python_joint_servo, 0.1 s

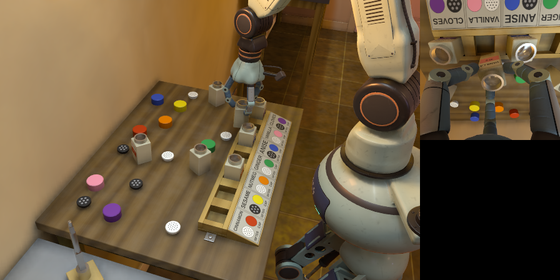R joints 37 11 131 8 32 -86, 274 -211 960, 1 0 -100, 73 68 0, 44, tips 0 -29 146, 26 15 146, -26 16 146. Torso joints 289. Base. Camera 351 750 1570, 1 -79 -61, -100 -5 4
arm.servo_j([0.640, 0.196, 2.283, 0.143, 0.563, -1.509])
arm.gripper.move(0.044)
arm.move_thumb(0.000, -0.029, 0.146)
arm.move_index(0.026, 0.015, 0.146)
arm.move_middle(-0.026, 0.016, 0.146)
torso.move(0.289)
base.move(0.000, 0.000, 0.000)

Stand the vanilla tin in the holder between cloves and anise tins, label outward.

arm.servo_j([0.702, 0.166, 2.345, 0.163, 0.545, -1.408])
arm.gripper.move(0.029)
arm.move_thumb(0.000, -0.012, 0.139)
arm.move_index(0.005, 0.003, 0.136)
arm.move_middle(-0.006, 0.003, 0.136)
